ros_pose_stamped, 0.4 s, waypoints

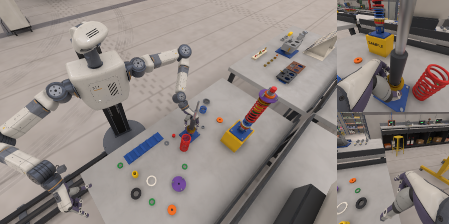R 594 -272 196, 20 57 -80, 94 -34 0, 72, tips 15 -12 123, 15 106 124, 6 43 74, -10 40 66, -21 39 60. L 476 396 93, 51 -38 -77, -61 -79 -1, 35, tips 16 -12 124, 14 -80 125, 6 -44 67, -10 -40 59, -21 -40 54. Base. Camera 852 -34 987, -51 32 -80, 51 86 3
right_pose: {position: {x: 0.5936, y: -0.2718, z: 0.1962}, orientation: {x: -0.775, y: -0.545, z: -0.261, w: 0.183}}
right_gripper: {position: 0.0718}
right_thumb: {thumb_x: 0.0151, thumb_y: -0.0123, thumb_z: 0.1230}
right_index: {index_x: 0.0154, index_y: 0.1056, index_z: 0.1238}
right_middle: {middle_x: 0.0059, middle_y: 0.0434, middle_z: 0.0744}
right_ring: {ring_x: -0.0098, ring_y: 0.0403, ring_z: 0.0659}
right_little: {little_x: -0.0214, little_y: 0.0392, little_z: 0.0599}
left_pose: {position: {x: 0.4763, y: 0.3957, z: 0.0931}, orientation: {x: 0.891, y: -0.303, z: 0.321, w: 0.106}}
left_gripper: {position: 0.0346}
left_thumb: {thumb_x: 0.0159, thumb_y: -0.0122, thumb_z: 0.1245}
left_index: {index_x: 0.0141, index_y: -0.0797, index_z: 0.1251}
left_middle: {middle_x: 0.0065, middle_y: -0.0439, middle_z: 0.0671}
left_ring: {ring_x: -0.0098, ring_y: -0.0401, ring_z: 0.0595}
left_little: {little_x: -0.0210, little_y: -0.0396, little_z: 0.0542}
base: {forward: 0.0000, left: 0.0000, turn_left: 0.000}

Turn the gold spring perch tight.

right_pose: {position: {x: 0.5944, y: -0.2717, z: 0.1956}, orientation: {x: -0.775, y: -0.545, z: -0.260, w: 0.183}}
right_gripper: {position: 0.0719}
right_thumb: {thumb_x: 0.0149, thumb_y: -0.0120, thumb_z: 0.1231}
right_index: {index_x: 0.0156, index_y: 0.1057, index_z: 0.1242}
right_middle: {middle_x: 0.0061, middle_y: 0.0437, middle_z: 0.0739}
right_ring: {ring_x: -0.0099, ring_y: 0.0403, ring_z: 0.0658}
right_little: {little_x: -0.0212, little_y: 0.0392, little_z: 0.0598}
left_pose: {position: {x: 0.4766, y: 0.3959, z: 0.0918}, orientation: {x: 0.811, y: -0.477, z: 0.293, w: 0.171}}
left_gripper: {position: 0.0200}
left_thumb: {thumb_x: 0.0159, thumb_y: -0.0362, thumb_z: 0.1205}
left_index: {index_x: 0.0170, index_y: -0.0553, index_z: 0.1204}
left_middle: {middle_x: 0.0065, middle_y: -0.0439, middle_z: 0.0641}
left_ring: {ring_x: -0.0098, ring_y: -0.0402, ring_z: 0.0581}
left_little: {little_x: -0.0210, little_y: -0.0406, little_z: 0.0522}
base: {forward: -0.0001, left: 0.0000, turn_left: 0.000}
